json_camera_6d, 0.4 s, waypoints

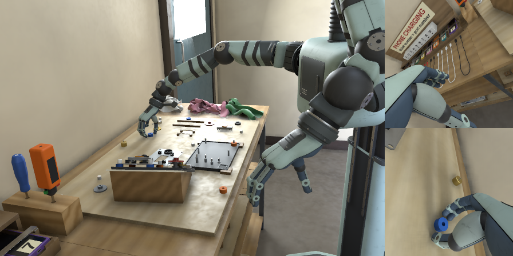R -180 23 1416, 8 93 36, -84 26 -48, 32, tips 13 17 104, 19 61 105, 6 62 105, -8 34 55. L 152 110 579, 6 93 36, 99 -10 9, 81, tips 13 10 103, 18 -89 104, 3 -89 105, -11 -90 102. Base. Camera 527, -6 -94 -35
{"right": {"position": [-0.180, 0.023, 1.416], "rotation": [0.539, 0.264, -0.800, -0.838, 0.261, -0.479], "gripper": 0.032, "thumb": [0.013, 0.017, 0.104], "index": [0.019, 0.061, 0.105], "middle": [0.006, 0.062, 0.105], "ring": [-0.008, 0.034, 0.055]}, "left": {"position": [0.152, 0.110, 0.579], "rotation": [-0.119, -0.352, 0.928, 0.991, -0.103, 0.088], "gripper": 0.081, "thumb": [0.013, 0.010, 0.103], "index": [0.018, -0.089, 0.104], "middle": [0.003, -0.089, 0.105], "ring": [-0.011, -0.090, 0.102]}, "base": [0.000, 0.000, 0.000]}

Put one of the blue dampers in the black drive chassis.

{"right": {"position": [-0.179, 0.024, 1.416], "rotation": [0.539, 0.264, -0.800, -0.838, 0.266, -0.477], "gripper": 0.023, "thumb": [0.013, 0.022, 0.104], "index": [0.020, 0.057, 0.105], "middle": [0.006, 0.057, 0.105], "ring": [-0.008, 0.034, 0.055]}, "left": {"position": [0.151, 0.110, 0.580], "rotation": [-0.119, -0.352, 0.928, 0.991, -0.104, 0.088], "gripper": 0.081, "thumb": [0.013, 0.010, 0.103], "index": [0.018, -0.089, 0.104], "middle": [0.003, -0.089, 0.105], "ring": [-0.011, -0.090, 0.102]}, "base": [0.000, 0.000, 0.000]}
